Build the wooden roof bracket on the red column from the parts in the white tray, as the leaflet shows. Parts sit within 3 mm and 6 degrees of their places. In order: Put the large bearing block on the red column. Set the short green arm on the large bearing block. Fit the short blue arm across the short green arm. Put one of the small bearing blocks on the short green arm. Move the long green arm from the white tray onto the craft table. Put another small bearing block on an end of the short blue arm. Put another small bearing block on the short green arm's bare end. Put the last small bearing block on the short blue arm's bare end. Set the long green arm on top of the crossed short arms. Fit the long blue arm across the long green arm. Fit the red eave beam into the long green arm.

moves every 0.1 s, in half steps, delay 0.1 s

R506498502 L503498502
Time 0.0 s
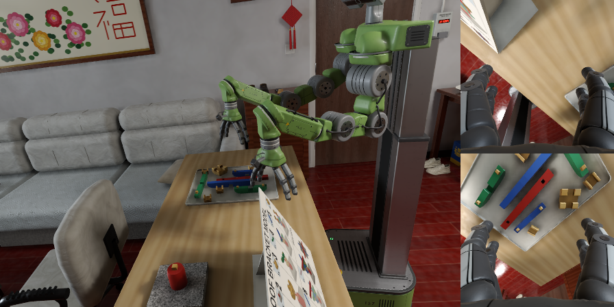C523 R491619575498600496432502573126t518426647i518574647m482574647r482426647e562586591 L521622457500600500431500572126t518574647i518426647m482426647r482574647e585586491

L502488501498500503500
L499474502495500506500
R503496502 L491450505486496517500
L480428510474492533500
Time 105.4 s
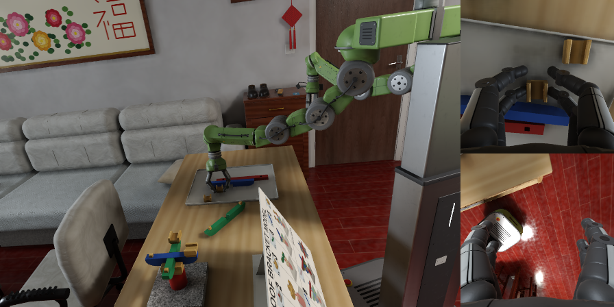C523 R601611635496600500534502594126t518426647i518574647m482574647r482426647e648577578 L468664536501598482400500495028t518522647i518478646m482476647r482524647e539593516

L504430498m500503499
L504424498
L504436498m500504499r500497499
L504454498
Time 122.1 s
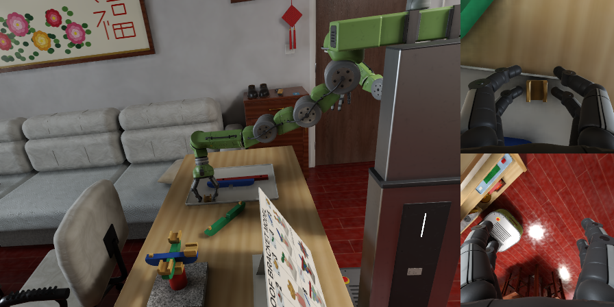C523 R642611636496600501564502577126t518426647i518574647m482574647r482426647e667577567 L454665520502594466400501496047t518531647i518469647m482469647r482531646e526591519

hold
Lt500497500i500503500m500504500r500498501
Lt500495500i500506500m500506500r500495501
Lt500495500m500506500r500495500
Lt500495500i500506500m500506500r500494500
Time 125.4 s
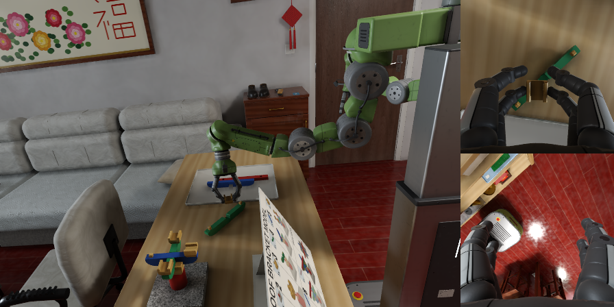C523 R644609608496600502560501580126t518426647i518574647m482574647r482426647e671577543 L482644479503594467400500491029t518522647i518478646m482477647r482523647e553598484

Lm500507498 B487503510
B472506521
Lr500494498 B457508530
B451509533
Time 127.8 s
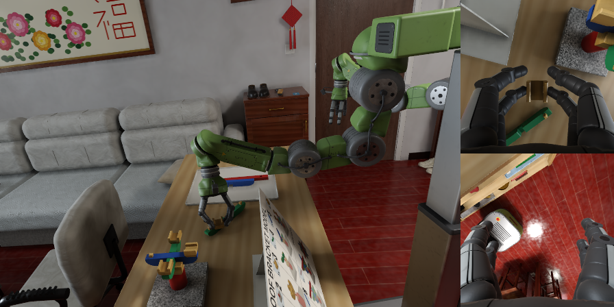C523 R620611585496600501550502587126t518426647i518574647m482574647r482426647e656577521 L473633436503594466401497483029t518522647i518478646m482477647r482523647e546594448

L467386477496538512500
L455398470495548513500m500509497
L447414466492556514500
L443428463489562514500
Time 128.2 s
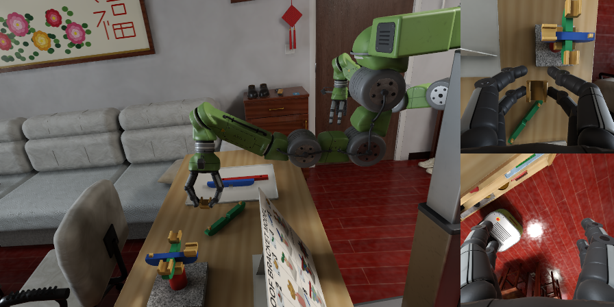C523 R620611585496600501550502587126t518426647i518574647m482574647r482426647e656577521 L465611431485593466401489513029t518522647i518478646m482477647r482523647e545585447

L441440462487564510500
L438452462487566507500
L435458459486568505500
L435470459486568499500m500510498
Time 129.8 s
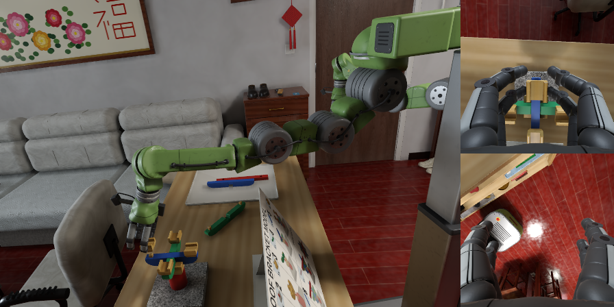C523 R620611585496600501550502587126t518426647i518574647m482574647r482426647e656577521 L422626408466594500504501600029t518522647i518478646m482477647r482523647e519568425

Lm500511496
hold
hold
hold
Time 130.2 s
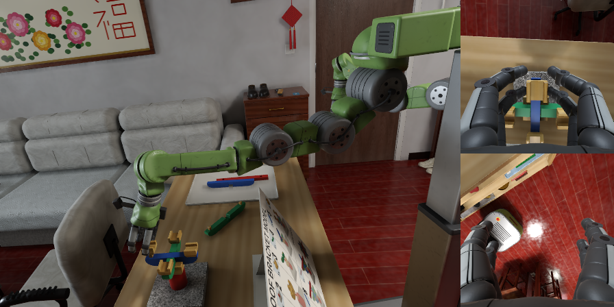C523 R620611585496600501550502587126t518426647i518574647m482574647r482426647e656577521 L422628408466594500503501600029t518522647i518478646m482477646r482523647e519569425

L502500497
L504502495502500501500m500511497
L504506495
L504508495r500488497
L502508497
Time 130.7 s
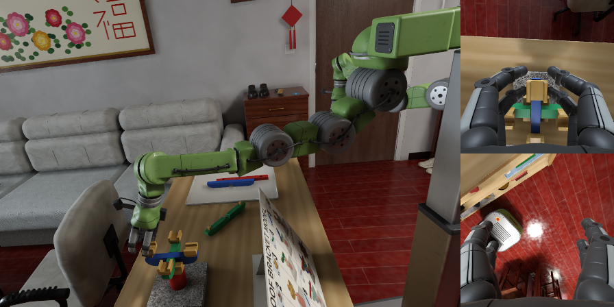C523 R620611585496600501550502587126t518426647i518574647m482574647r482426647e656577521 L422629407466594501503500600029t518522647i518478646m482477646r482523647e519570425

L504508498
L506508499
L504508498
hold
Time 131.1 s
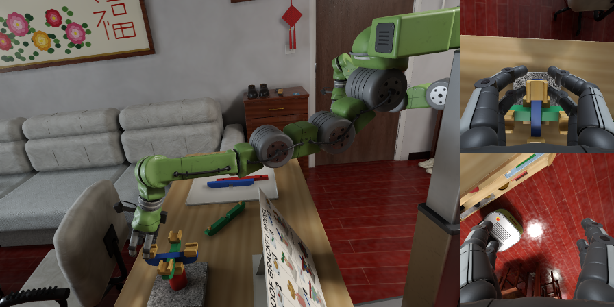C523 R620611585496600501550502587126t518426647i518574647m482574647r482426647e656577521 L422631407466594501503500600029t518522647i518478646m482477646r482523647e519571425

hold
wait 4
L504498498m500512497
hold
Lr500488496
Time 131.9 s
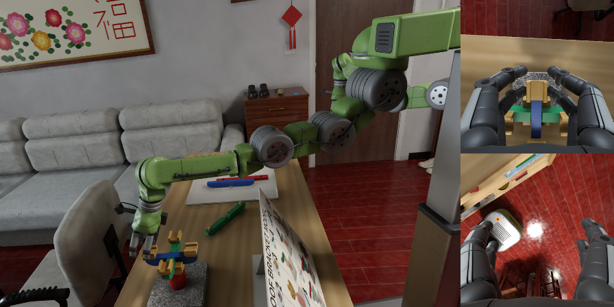C523 R620611585496600501550502587126t518426647i518574647m482574647r482426647e656577521 L422632407466594501503500600029t518522647i518478646m482477646r482523647e519571425

hold
hold
Lt500506500i500495500m500506498r500494497
Lt500511500i500489500m500499498r500501498
Lt500511500i500489500m500496498r500504498
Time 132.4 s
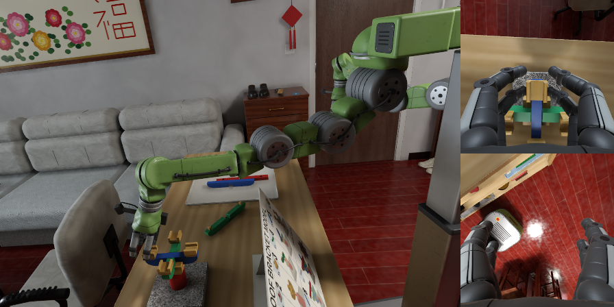C523 R620611585496600501550502587126t518426647i518574647m482574647r482426647e656577521 L422632407466594501503500600035t518526647i518475646m482477647r482523646e519571425

Lm500495499r500505499
Lm500493500r500507500
Lm500493501r500507502
Lm500494501r500506502
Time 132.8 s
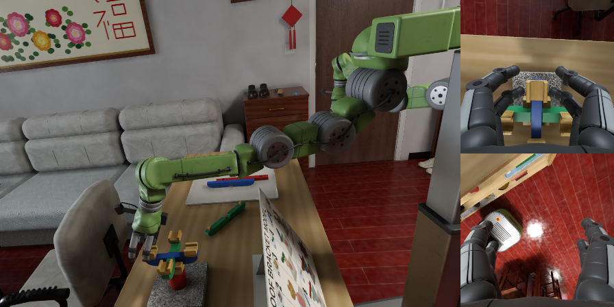C523 R620611585496600501550502587126t518426647i518574647m482574647r482426647e656577521 L422632407466594501503500600053t518534647i518466646m482471645r482529645e519571425

hold
L504488498
L504472498r500501500
L504444498
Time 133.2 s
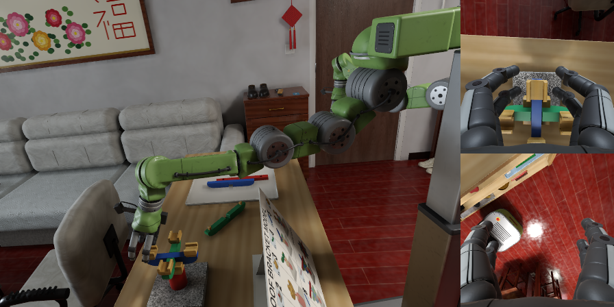C523 R620611585496600501550502587126t518426647i518574647m482574647r482426647e656577521 L422629407466594501503500600053t518534647i518466646m482466646r482534647e519570425

L506414499499500502500
L508390503499498504500
L511382509499496504500
L518380519499494507500
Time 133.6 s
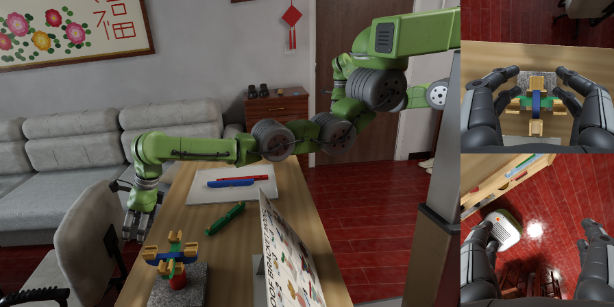C523 R620611585496600501550502587126t518426647i518574647m482574647r482426647e656577521 L423612408463593500502501600053t518534647i518466646m482466646r482534647e520566425

L527384531499490512500
L541412552500484516500
L556450574502478520500
L566494587504472521500e572576557
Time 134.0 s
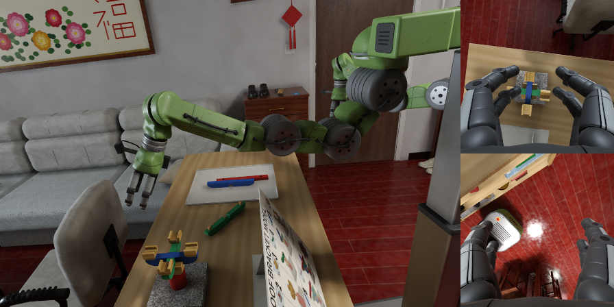C523 R620611585496600501550501587126t518426647i518574647m482574647r482426647e656577521 L429591416454589496493501600053t518534647i518466646m482466646r482534647e525565429

L566534587504472518500
L563562582506474512500
L558578578508474509500
L556584574508474506500
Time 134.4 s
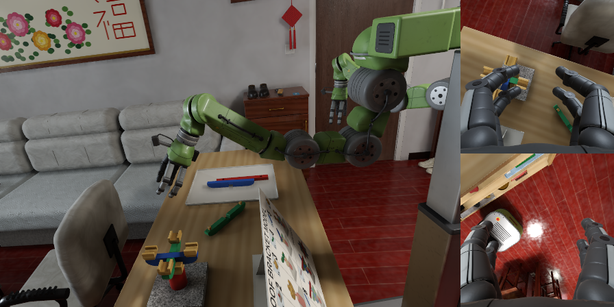C523 R620611585496600500550502587126t518426647i518574647m482574647r482426647e656577521 L442598434445583488474496596053t518534647i518466646m482466646r482534647e541582441

L554584573508476503500
L554582573509476502500
L554580573508476499500
L556582574507476498500
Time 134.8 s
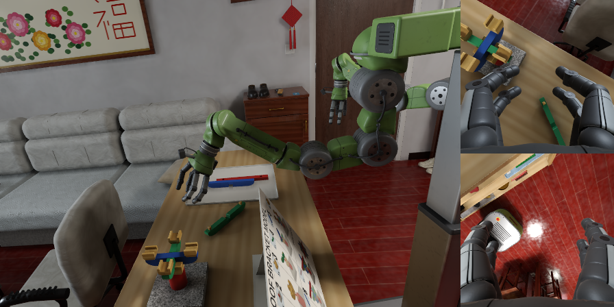C523 R620611585496600501550501587126t518426647i518574647m482574647r482426647e656577521 L452616449445582483457490590053t518534647i518466646m482466646r482534647e554596448

L554580573507478495500
L552582574506478492500
L550580572505476491500
L551582571501476488500
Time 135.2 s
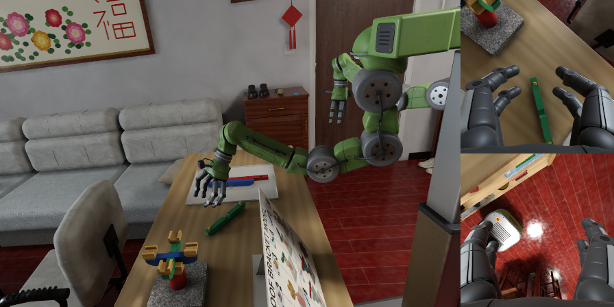C523 R620611585496600501550502587126t518426647i518574647m482574647r482426647e656577521 L463633465452585478442488581053t518534647i518466646m482466646r482534647e562603453

L550582569500476487500
L546576564498478486500
L539566554498482486500
L529550538497488488500
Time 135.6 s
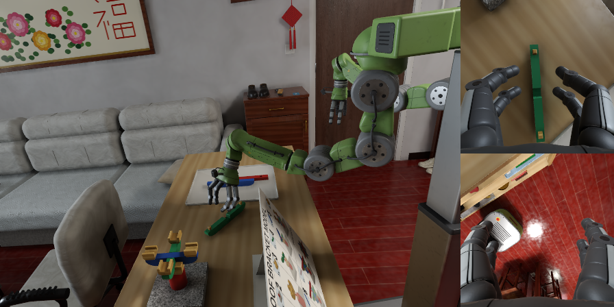C523 R620611585496600501550502587126t518426647i518574647m482574647r482426647e656577521 L473650479464588469429495570053t518534647i518466646m482466646r482534647e563606460

L518534522499494492500
L509518507499498494500
L504508501
hold
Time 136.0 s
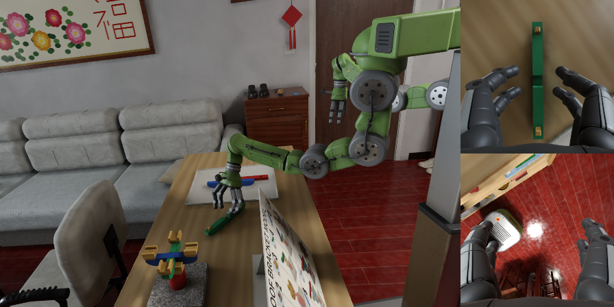C523 R620611585496600501550502587126t518426647i518574647m482574647r482426647e656577521 L477657484471590467425501567053t518534647i518466646m482466646r482534647e561606463

hold
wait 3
L500496497
hold
hold
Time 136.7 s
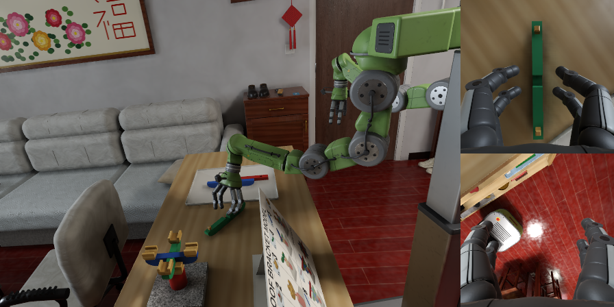C523 R620611585496600501550502587126t518426647i518574647m482574647r482426647e656577521 L476657484471590467426500567053t518534647i518466646m482466646r482534647e560605464

hold
L501498498502496501500t500494500i500505500m500505501r500495500
L501500498502494501500t500489500i500510500m500510501
L501504498500494500500t500494500i500505500m500505500r500495500
L501510498t500495500i500505500m500506500r500495500
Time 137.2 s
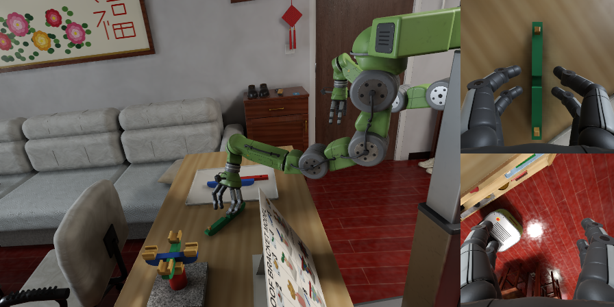C523 R620611585496600501550502587126t518426647i518574647m482574647r482426647e656577521 L476657484471590467424500565043t518529647i518470647m482470647r482531647e560605464

L501514498i500504500r500495500
L501518498t500497499m500504499r500497499
L501522498502500501500t500494498i500509498m500509498r500492498
L504526498t500501500i500501500m500501500r500498500
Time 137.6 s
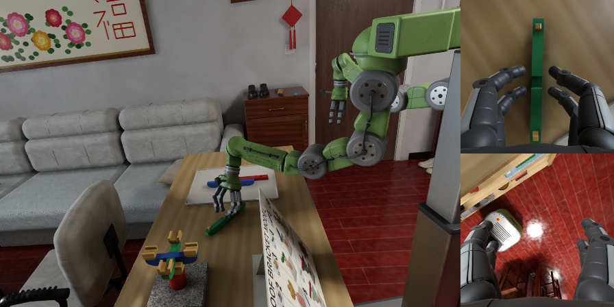C523 R620611585496600501550502587126t518426647i518574647m482574647r482426647e656577521 L476661484472590466423500564032t518524647i518476647m482476647r482526646e559606464

L501524498t500502501m500498501
L503522500m500496501
L501514498
L502510497i500499500
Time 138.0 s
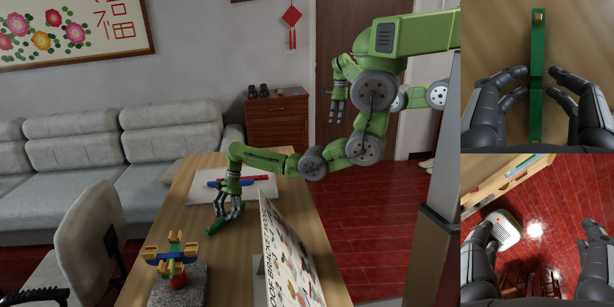C523 R620611585496600501550502587126t518426647i518574647m482574647r482426647e656577521 L476667484472590466423500564031t518524647i518477646m482477647r482523646e560608464

hold
hold
hold
Lt500497500i500502500m500502500r500498500
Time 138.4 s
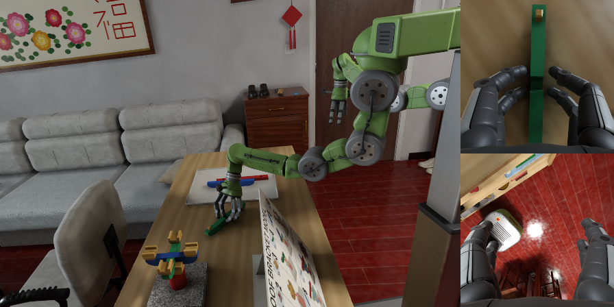C523 R620611585496600501550502587126t518426647i518574647m482574647r482426647e656577521 L476667484472590466423500564032t518524647i518476646m482477646r482523646e560608464

Lt500494500i500505500m500505500r500495500
hold
Lt500494500i500505500m500505500r500495500
Lt500494500i500505500m500505500r500495500
Lt500494500i500505500m500505500r500495500
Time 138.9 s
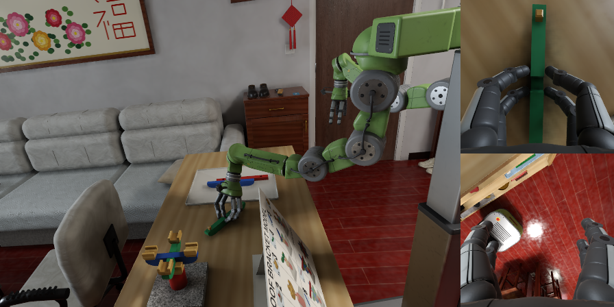C523 R620611585496600501550502587126t518426647i518574647m482574647r482426647e656577521 L476667484472590466423500564021t518518647i518481646m482480646r482519646e560608464

Lt500500499i500499500m500505500r500495500
Lt500497499i500504499m500503499r500498499
Lt500492497i500511496m500509497r500492497
Lt500487496i500517494m500515494r500486494
Lt500487494i500518492m500517493r500484493
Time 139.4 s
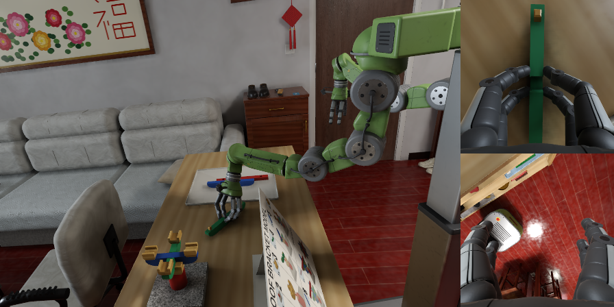C523 R620611585496600501550502587126t518426647i518574647m482574647r482426647e656577521 L476667484472590466423500564016t518514647i518483647m482483646r482515646e559608464

Lt500488495i500518493
L503496500t500490496i500515494m500514495r500488495
L503482500t500492497i500512496m500511496r500490496
L501462496i500513495
L496428489500498503500
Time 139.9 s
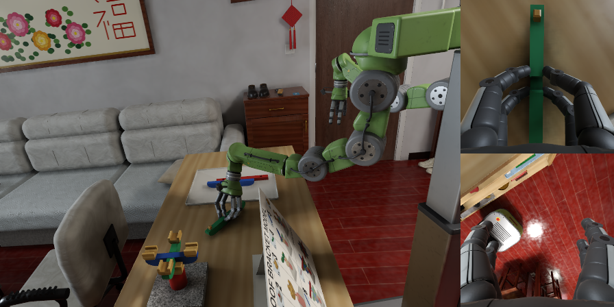C523 R620611585496600501550502587126t518426647i518574647m482574647r482426647e656577521 L476665484472590467423500564015t518514647i518483647m482483646r482515646e560608464

L493402477502494504500t500491496i500514495m500512496r500489496
L485394458502490507500t500489496i500515494m500513495r500487495
L475400437503486510500t500488495i500517493m500515494r500486494
L466412423501480511500i500518493m500516494r500485494
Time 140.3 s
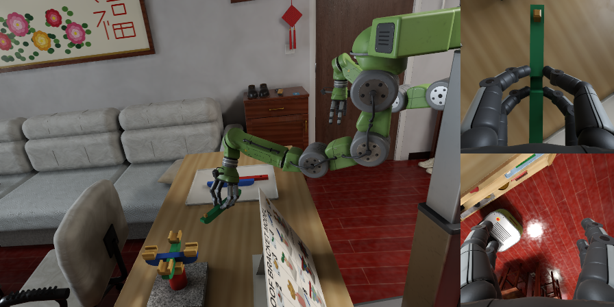C523 R620611585496600500550502587126t518426647i518574647m482574647r482426647e656577521 L473647478470589466420496560015t518514647i518483646m482483646r482514646e560604462

L461422414501478511500
L457434405501476508500
L457440400501476508500
L458446398501474506500
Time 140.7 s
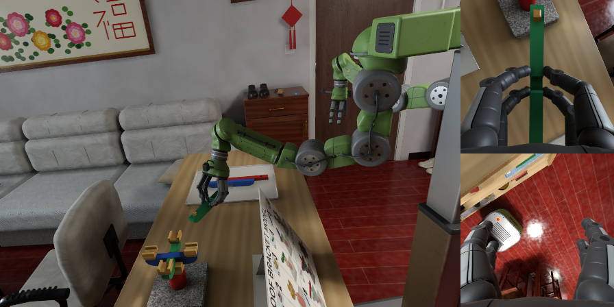C523 R620611585496600501550502587126t518426647i518574647m482574647r482426647e656577521 L465631459469588463412489547015t518514647i518483646m482484646r482514646e555599458

L456448397499474504500
L453448397499476502500
L453452397500476497500
L453454397499474494500
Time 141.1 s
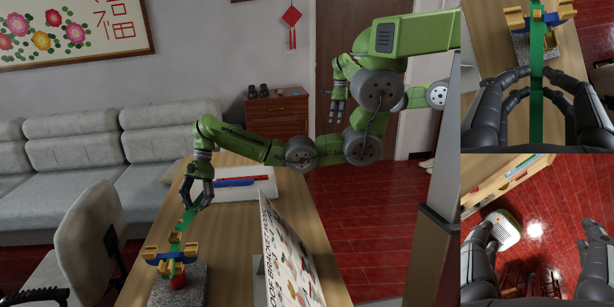C523 R620611585496600501550502587126t518426647i518574647m482574647r482426647e656577521 L455621438475587458406487530015t518514647i518483646m482484646r482514646e545592452

L453462395501474493500
L453476395503474490500
L453496397503476487500
L466524420501482488500
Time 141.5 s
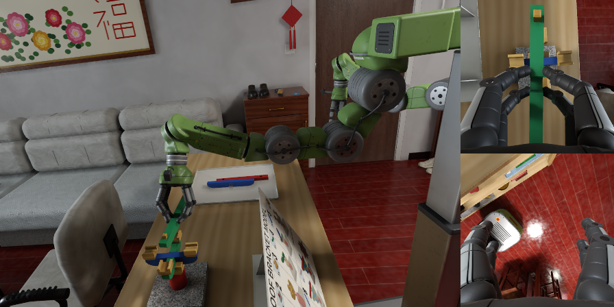C523 R620611585496600501550502587126t518426647i518574647m482574647r482426647e656577521 L445615416490589456401495511015t518514647i518483646m482484646r482514646e529579444

L481548450501490493500
L493548477501496498500
L499532494500498500500
L503516502
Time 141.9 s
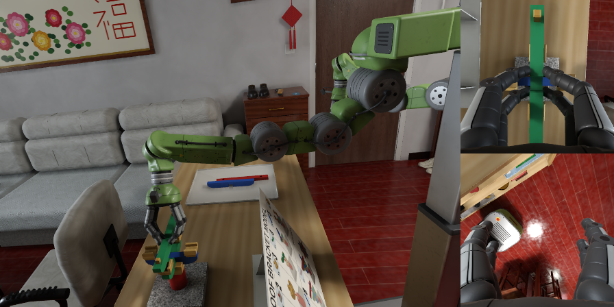C523 R620611585496600501550501587126t518426647i518574647m482574647r482426647e656577521 L441624406499590456400500503015t518514647i518483646m482484646r482514646e519572438

hold
hold
hold
L502498497502502501500
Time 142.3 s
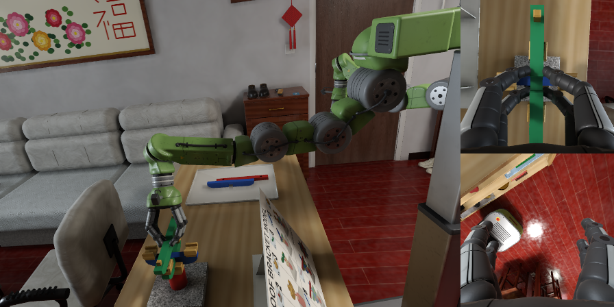C523 R620611585496600501550502587126t518426647i518574647m482574647r482426647e656577521 L441625407499590456400500503015t518514647i518483646m482484646r482514646e519573438

L501500498500504503500
L501500498
L503500500
L502502497
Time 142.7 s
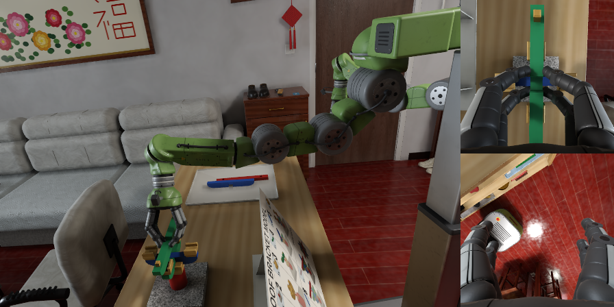C523 R620611585496600501550502587126t518426647i518574647m482574647r482426647e656577521 L441626406497590456400499505015t518514647i518483646m482484646r482514646e520574438

L502506497
L502506497
L503506500
L503508500
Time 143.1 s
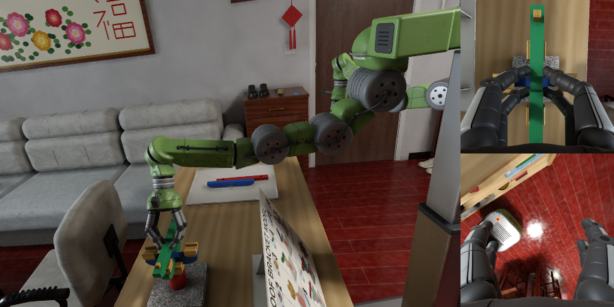C523 R620611585496600501550502587126t518426647i518574647m482574647r482426647e656577521 L440627406497590456400499505015t518514647i518483646m482484646r482514646e520575438

L504508498
L504506498
L504504498
hold
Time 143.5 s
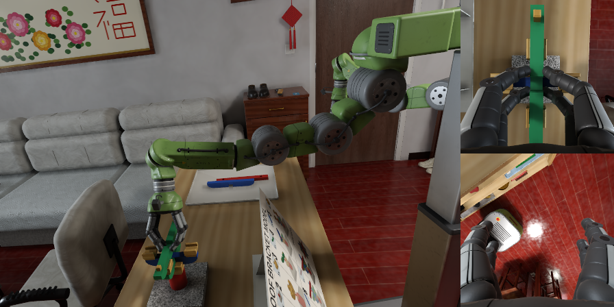C523 R620611585496600501550502587126t518426647i518574647m482574647r482426647e656577521 L440629406497590456400499505015t518514647i518483646m482484646r482514646e520576438

L504500498500502500500
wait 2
Lt500491497i500514495m500511496r500488496
Lt500497499i500505499m500504499r500496499
Lt500501500i500499500m500499500r500501500
Lt500501500i500499500m500499500r500501500
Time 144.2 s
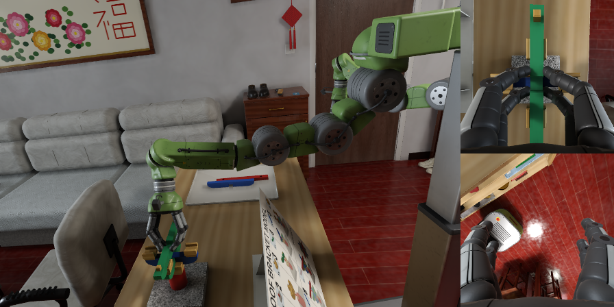C523 R620611585496600501550502587126t518426647i518574647m482574647r482426647e656577521 L441629406497590456400499506016t519515647i518483647m482483646r482515646e520576438

Lt500502500i500498500m500498500r500501500
Lt500502500i500498500m500498500r500502500
Lt500507500i500495500m500495500r500506500
Lt500507500i500495500m500494500r500507500
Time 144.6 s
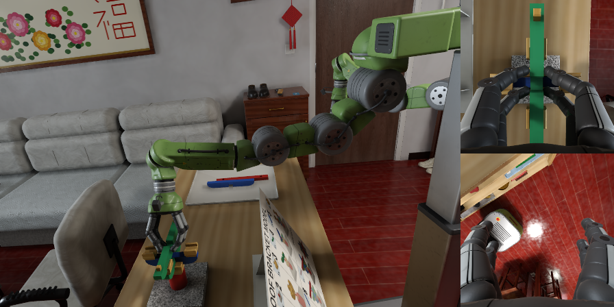C523 R620611585496600501550502587126t518426647i518574647m482574647r482426647e656577521 L441630406497590456400499506022t519518647i518480647m482481646r482518647e520576438

Li500497500m500497500r500505500
hold
L503494500
L503480500
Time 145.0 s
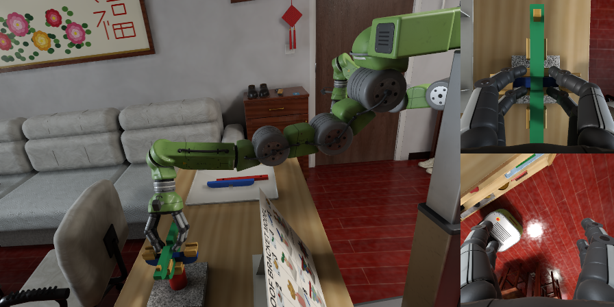C523 R620611585496600501550502587126t518426647i518574647m482574647r482426647e656577521 L441629406497590456400499506032t519524647i518476647m482477646r482523647e520576438

L503462502m500499500
L510440520501506506500
L518428545501514511500
L530450579504526518500
